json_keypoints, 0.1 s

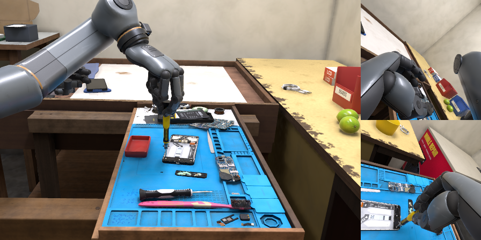R 699 -130 125, 5 -6 -100, 53 -85 8, 4, tips 17 35 123, 24 56 125, 6 54 125, -14 43 56. L 549 23 160, 89 -45 -2, -45 -89 -5, 43, tips 17 -17 124, 26 -76 125, 6 -76 125, -13 -40 67. Camera 451 -746 353, 39 85 -36, 91 -40 3
{"right": {"points": [692.7, -122.6, 245.1, 692.3, -120.4, 124.5, 704.8, -140.3, 126.4], "thumb": [16.6, 35.0, 123.2], "index": [24.3, 56.3, 124.7], "middle": [5.6, 53.9, 124.5], "ring": [-13.6, 43.4, 56.0]}, "left": {"points": [441.7, 77.5, 162.5, 534.3, -4.9, 158.3, 562.9, 51.1, 161.2], "thumb": [16.7, -16.9, 123.5], "index": [26.2, -76.4, 125.0], "middle": [5.6, -76.2, 124.8], "ring": [-13.1, -40.3, 66.7]}}

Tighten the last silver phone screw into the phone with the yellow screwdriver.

{"right": {"points": [693.1, -122.8, 246.9, 693.3, -122.2, 126.5, 703.9, -139.1, 128.1], "thumb": [18.5, 45.6, 119.9], "index": [24.4, 49.6, 121.7], "middle": [5.6, 48.8, 121.6], "ring": [-13.5, 43.5, 55.9]}, "left": {"points": [442.2, 77.5, 162.4, 534.8, -5.0, 158.1, 563.4, 51.0, 161.0], "thumb": [16.8, -17.0, 123.6], "index": [26.1, -76.5, 124.9], "middle": [5.6, -76.4, 124.8], "ring": [-13.2, -40.4, 66.3]}}
